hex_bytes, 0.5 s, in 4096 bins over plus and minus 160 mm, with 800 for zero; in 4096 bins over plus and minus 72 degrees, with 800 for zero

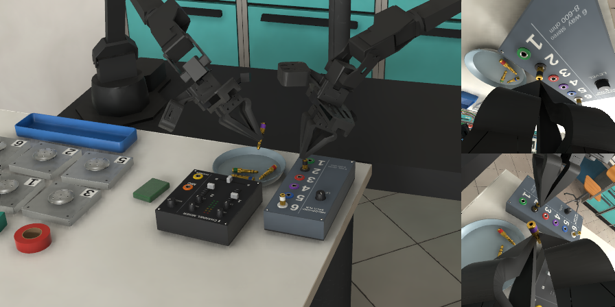R 10 621 1175, 62 72 -31, 23 -54 -81, 5. L 93 648 1156, -49 86 -10, 17 -1 -98, 0. Camera 1623, -2 49 87, 100 5 0

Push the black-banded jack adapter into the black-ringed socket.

7FE8197F97FE808829FFF8008008007FD7F9801FFF
